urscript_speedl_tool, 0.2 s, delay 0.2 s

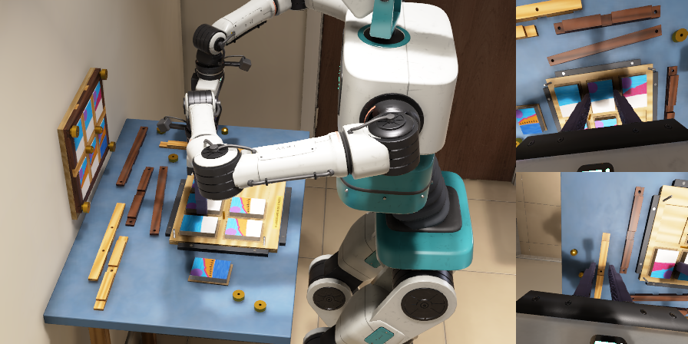R -100 1149 1683, 0 100 0, -14 0 -99, 31. L -107 1176 1443, 1 100 0, 10 0 99, 54. Base. Camera 1207, 1 60 80, 100 -1 0

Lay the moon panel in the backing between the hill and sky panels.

speedl(in_tool([0.001, 0.000, 0.020, 0.00, 0.00, 0.00]), a=5) # right
rq_move(194) # right
speedl(in_tool([-0.001, 0.000, -0.003, 0.00, 0.00, 0.00]), a=5) # left
rq_move(126) # left
set_base([0.000, 0.000, 0.00])
